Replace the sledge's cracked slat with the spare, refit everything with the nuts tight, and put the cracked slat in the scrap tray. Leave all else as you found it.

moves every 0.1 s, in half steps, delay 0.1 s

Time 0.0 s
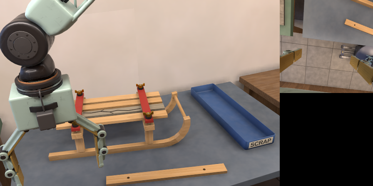C528 R443622380500600500596500530176e540470389

hold
R501500504
R502500509 B500501502
R503500516500502500500 B500502505
R504500523500504500500 B500503508
R506500532500504500500 B500504510
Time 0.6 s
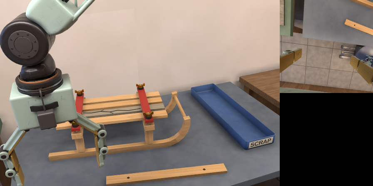C528 R443622381500600500595500530176e540470390

R508500540500504500500 B500505512
R508500545500506500500 B500506514
R510500551500508500500 B500506516
R512500557502508499500 B500507518
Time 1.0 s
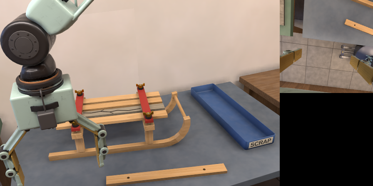C528 R443622381500600500596500530176e539469390

R515500562502508499500 B500508520
R515500566502508499500 B501508521
R516500570500508500500 B501509522
R516500575500510500500 B501509524
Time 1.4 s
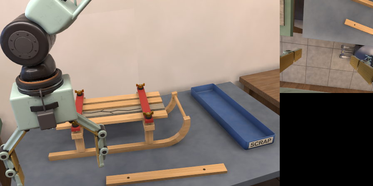C528 R443622381500600500596500529176e538467389

R515500572502510499500 B501510525
R518500575502510499500 B501510525
R518500574502510499500 B501510524
R516500574502510499500 B502509524
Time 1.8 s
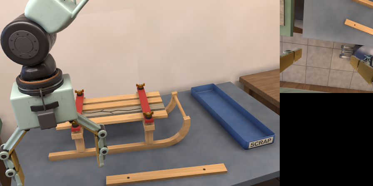C528 R443622381500600499596501529176e536464388

R517500573502510499500 B502509524
R516500571502508499500 B501509524
R515498567502508499500 B502509523
R516500566502508499500 B502508522
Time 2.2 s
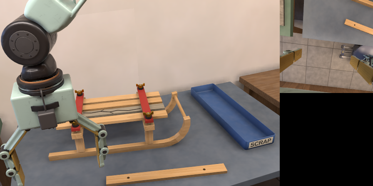C528 R443622381500600499596501529176e534462388

R515500562500508500500 B502508520
R514498553500508500500 B502507519
R510500552502508499500 B502507517
R510500544501506497500 B501506515
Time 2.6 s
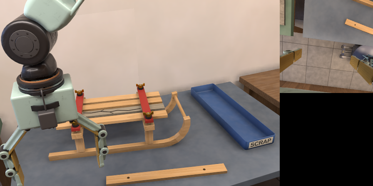C528 R443622381499600499596501530176e533460387

R509500537502504499500 B502505513
R508500531502504499500 B502504511
R506500526500504500500 B501503509
R504500516 B500502507
